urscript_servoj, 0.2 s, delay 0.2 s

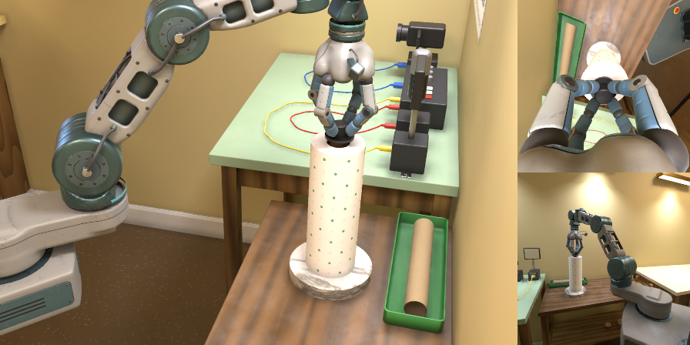R joints 8 13 30 53 -1 96 -127, 641 -177 1107, 0 0 -100, -30 96 0, 27, tips 0 -23 157, 23 0 157, 0 22 157, -22 0 157. Torso joints 582. Base. Camera -3 -954 1592, 45 74 -51, 85 -52 0
servoj([0.1335, 0.2240, 0.5305, 0.9299, -0.0180, 1.6827, -2.2108])
rq_move(213)
set_thumb([0.000, -0.023, 0.157])
set_index([0.023, 0.000, 0.157])
set_middle([0.000, 0.022, 0.157])
set_ring([-0.022, 0.000, 0.157])
set_torso([0.582])
set_base([0.000, 0.000, 0.0000])

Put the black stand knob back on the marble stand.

servoj([0.0657, 0.3146, 0.5473, 0.9039, -0.0030, 1.6913, -1.5521])
rq_move(236)
set_thumb([0.000, -0.013, 0.152])
set_index([0.005, -0.002, 0.148])
set_middle([-0.001, 0.004, 0.147])
set_ring([-0.004, -0.002, 0.148])
set_base([0.000, 0.000, 0.0003])
